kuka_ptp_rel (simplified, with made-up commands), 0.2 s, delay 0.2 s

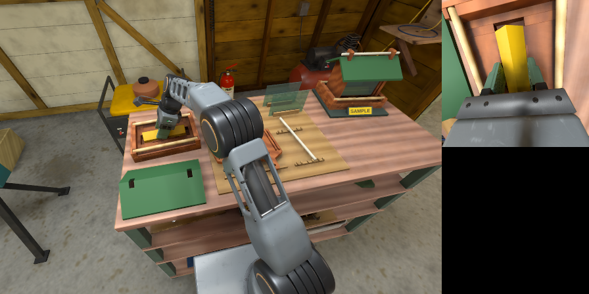R joints -17 44 67 28 66 -88, 598 253 909, -4 44 -90, 100 8 0, 43. Torso joints 401. Base. Head -12 48. Camera 17 150 1427, 65 -14 -74, -21 -98 0

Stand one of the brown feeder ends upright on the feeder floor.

PTP_REL {A1 0.13, A2 -0.28, A3 -0.56, A4 -0.17, A5 0.79, A6 0.32}
GRIP(57.8)
